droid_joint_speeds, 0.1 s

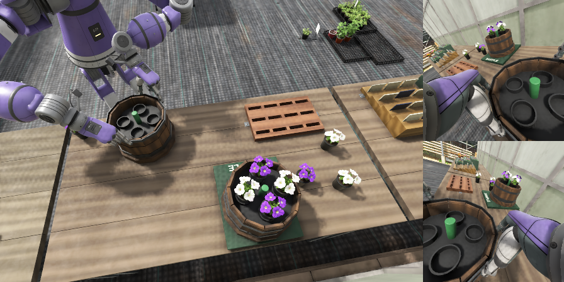R joints 76 66 -75 101 80 -43 19, 496 -234 167, -8 24 -97, 95 32 0, 60, tips 11 -4 124, 12 97 126, 6 44 68, -10 41 61. L joints 85 22 -93 118 31 -95 120, 424 -31 167, 8 -23 -97, -94 -34 0, 61, tips 9 5 124, 11 -98 125, 6 -44 68, -10 -41 61. Torso joints 511. Base. Camera 1052 -286 838, -37 35 -86, 72 69 -3

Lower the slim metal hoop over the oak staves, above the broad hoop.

[-0.08, -0.05, -0.02, -0.08, -0.01, 0.09, -0.04, 0.54, 0.000, 0.000, 0.000, 0.000, 0.000, 0.000, 0.000, 0.000, 0.000, 0.000, 0.000, 0.000, -0.08, 0.00, -0.06, -0.07, -0.11, 0.08, 0.01, 0.52, 0.000, 0.000, 0.000, 0.000, 0.000, 0.000, 0.000, 0.000, 0.000, 0.000, 0.000, 0.000, -0.001, 0.000, 0.000, 0.00]
